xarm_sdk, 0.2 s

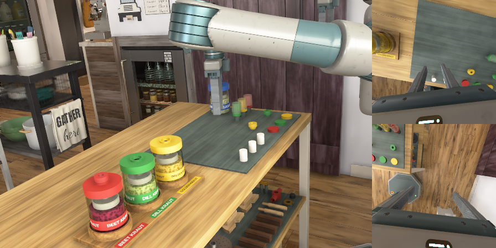R 348 -465 278, 0 0 -100, 0 -100 0, 128. L 535 173 154, 0 1 -100, 34 -94 -1, 46. Base. Camera -35 1207 532, 53 -78 -34, -84 -53 -10
right.set_servo_cartesian([348.2, -465.2, 277.7, -180.0, 0.2, 0.0])
right.set_gripper_position(850)
left.set_servo_cartesian([534.7, 173.1, 153.5, -179.7, -0.1, 19.7])
left.set_gripper_position(308)
base.move(0.0, 0.0, 0.0)

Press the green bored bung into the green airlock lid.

right.set_servo_cartesian([348.2, -465.5, 277.3, -180.0, 0.2, 0.0])
left.set_servo_cartesian([527.8, 93.8, 133.8, -180.1, -0.1, 20.2])
base.move(0.1, 0.0, 0.0)
